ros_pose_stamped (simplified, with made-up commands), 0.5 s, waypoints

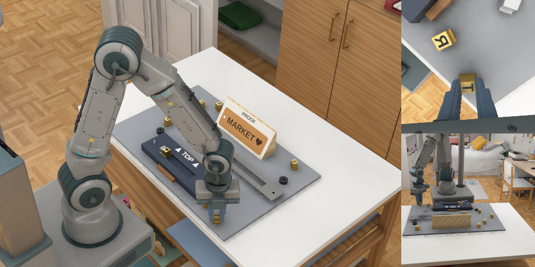R 303 -232 35, 0 0 -100, 74 -67 0, 17. Camera -438 -921 1218, 53 54 -66, 71 -70 0
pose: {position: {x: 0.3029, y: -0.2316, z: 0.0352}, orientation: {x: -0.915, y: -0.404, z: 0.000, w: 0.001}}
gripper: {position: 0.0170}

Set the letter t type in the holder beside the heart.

pose: {position: {x: 0.3159, y: -0.1819, z: 0.0855}, orientation: {x: -0.886, y: -0.463, z: -0.001, w: 0.000}}
gripper: {position: 0.0000}
